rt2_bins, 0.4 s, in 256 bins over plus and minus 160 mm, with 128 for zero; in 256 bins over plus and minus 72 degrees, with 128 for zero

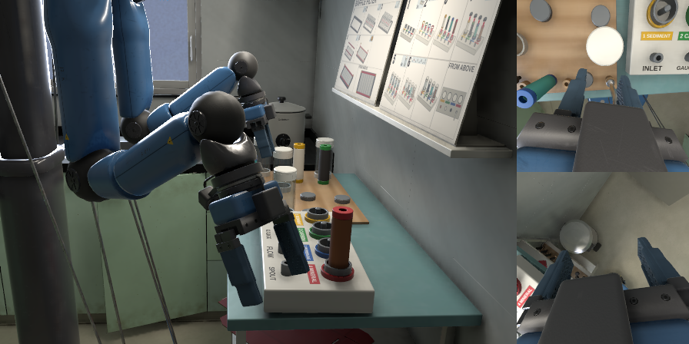R 376 -486 178, 34 -32 -88, -68 -73 0, 94. L 422 160 191, 30 -7 -95, -23 -97 0, 45. Base. Camera 310 -1028 486, 7 96 -28, 100 -7 2

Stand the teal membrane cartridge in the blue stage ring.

0 128 128 128 128 128 128 0 110 200 121 129 130 139 133 128 128 128
